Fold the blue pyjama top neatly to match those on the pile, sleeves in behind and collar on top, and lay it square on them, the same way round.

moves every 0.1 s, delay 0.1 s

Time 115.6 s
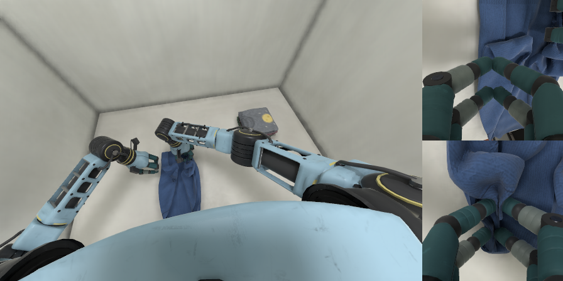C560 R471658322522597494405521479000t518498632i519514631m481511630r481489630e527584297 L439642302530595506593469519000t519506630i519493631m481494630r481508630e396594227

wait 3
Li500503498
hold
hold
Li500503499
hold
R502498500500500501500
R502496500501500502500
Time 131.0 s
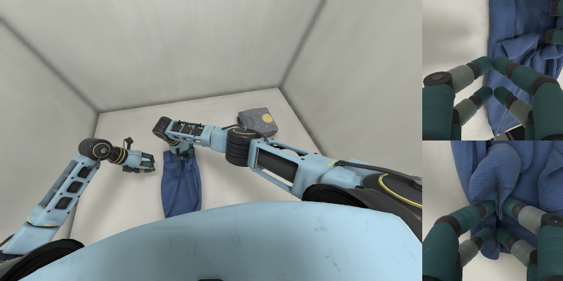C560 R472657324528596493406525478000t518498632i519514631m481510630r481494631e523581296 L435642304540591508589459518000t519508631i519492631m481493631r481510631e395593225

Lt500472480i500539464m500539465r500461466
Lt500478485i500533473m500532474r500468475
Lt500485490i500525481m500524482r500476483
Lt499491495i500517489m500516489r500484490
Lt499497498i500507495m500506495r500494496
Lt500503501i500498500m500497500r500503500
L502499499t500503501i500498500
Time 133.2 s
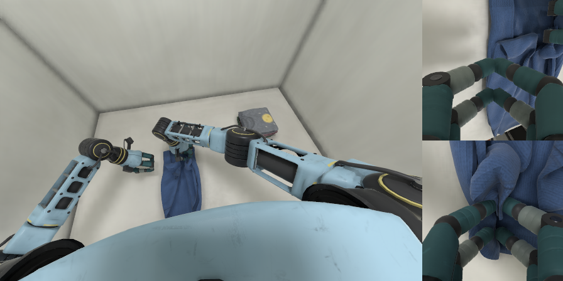C560 R471658324527596494406525478000t518498632i519514631m481510630r481494631e522581296 L435642304540591508589459518000t519507627i519497626m481496627r481506627e395593225

Lt500486491i500521485m500521484r500479485
Lt500492496i500513492m500513491r500487492
Lt500498499i500504498m500504497r500496498
Lt500505502i500494502m500495502r500505502
Li500494502m500495502r500506502
Rm500510501r500497501 Li500495502
Lt500490496i500513494m500513493r500487494
Lt500478487i500530479m500530479r500469480
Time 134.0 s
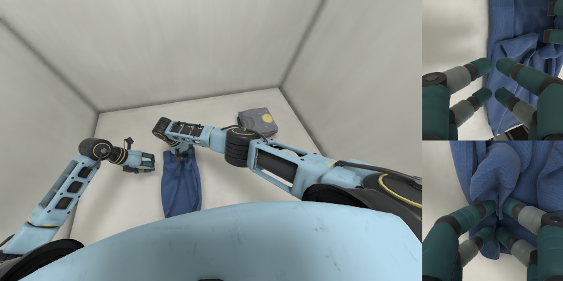C560 R471658324527596494406525478000t518498632i519514631m481511630r481494630e522581296 L435642304540591508589459518004t519511629i519491628m481491629r481511628e395593225

Rr500497500 Lt500473482i500536469m500536469r500463470
Lt500480487i500529477m500529477r500471478
Lt500486492i500521485m500522485r500479485
Lt500492496i500513492m500513492r500487492
Lt500498500i500504498m500505498r500496498
Lt500505503i500494503m500495503r500505503
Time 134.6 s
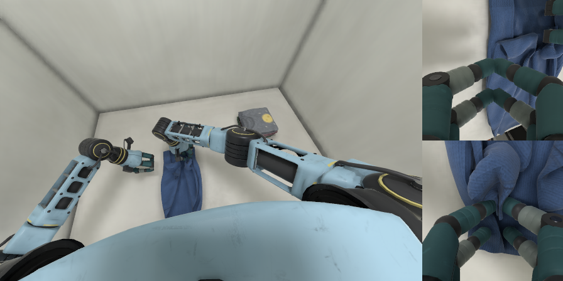C560 R471658324527596494406525477000t518498632i519514631m481520631r481490631e522581296 L435642304540591508589459518000t519507627i519496626m481496626r481507627e395593225

Lm500495502r500505502
hold
Lt500490495i500513493m500513493r500486493
Lt500478486i500530478m500530478r500469479
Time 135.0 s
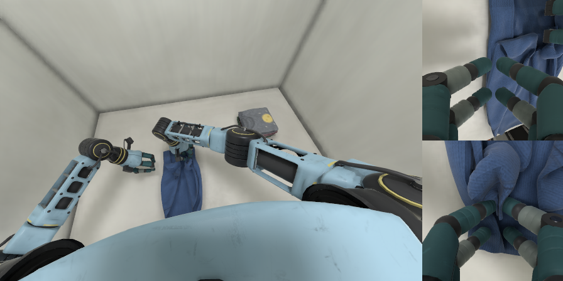C560 R471658324527596494406525477000t518498632i519514631m481520631r481490631e522581296 L435642304540591508589459518003t519511630i519492629m481492628r481511629e395593225

Lt500474481i500536468m500535469r500464469
Lt500481487i500528477m500528477r500471477
Lt500487492i500520485m500521485r500479485
R501499499500500501500 Lt500493496i500512492m500512492r500487492
R501499499500501502500 Lt500499500i500503498m500504498r500496498
R501499499499501504500 Lt500505503i500494503m500494503r500506503
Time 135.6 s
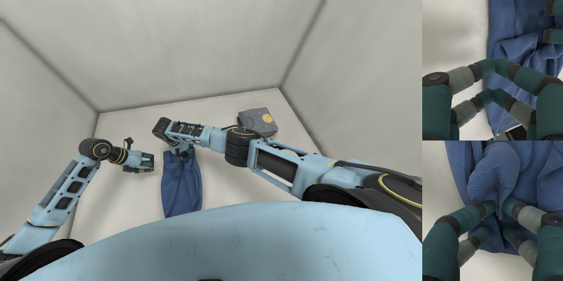C560 R471658324527596494406525478000t518498632i519514631m481520631r481490631e523581296 L435642304540591508589459518000t519507627i519496626m481496626r481506627e395593225

R501499499498501507500 Li500494503
R501499500497501509500
R501499500497501511500 Lt500490495i500513493m500513493r500486493
R501499500497502512500 Lt500478487i500530479m500530479r500469479
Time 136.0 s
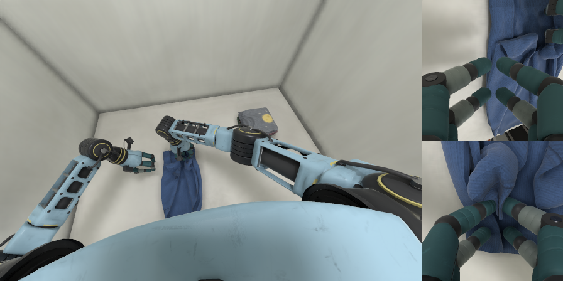C560 R471657323519598491404517478000t518498631i519514631m481520631r481490631e527583298 L435642304540591508589459518004t519511630i519491628m481491629r481511629e395593225

R501500500497502513500 Lt500473481i500536468m500536468r500463468
R501500500496502513500 Lt500480487i500528478m500529477r500471477
R502501500496502513500 Lt500486492i500521486m500521485r500479485
R503501500496502513500 Lt500492496i500512493m500513492r500487492
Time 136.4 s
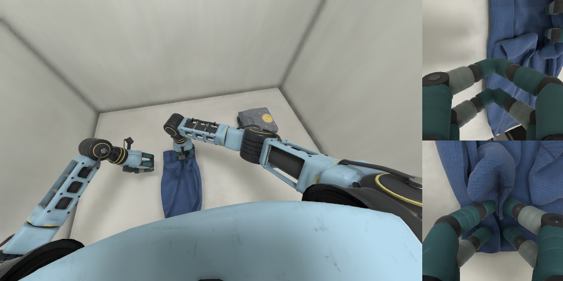C560 R470658324503599487402500480000t518498631i519514631m481520631r481490631e537587300 L435642304540591508589459518000t519506627i519497626m481496626r481506627e395593225

R504502500496502514500 Lt500498500i500504499m500504498r500496498
R504502501496502514500 Lt500505503i500494503m500495503r500505502
R504503501496502514500 Li500494503m500494503r500505502
R504503501497502511500 Lt500503501
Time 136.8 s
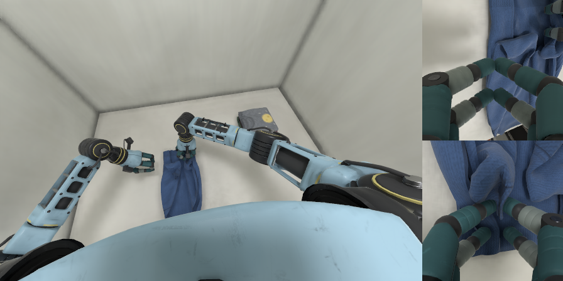C560 R471658324489598483403486483000t518498631i519515631m481520631r481490631e543589299 L435642304540591508589459518000t519510629i519494627m481494628r481509628e395593225

R503502500498501508500 Lt500490495i500513493m500513493r500487493
R502498500 Lt500478486i500530478m500530478r500469479
R501494499501500502500 Lt500473481i500536468m500537468r500463469
R499489498503500500500 Lt500480487i500529477m500529477r500471478
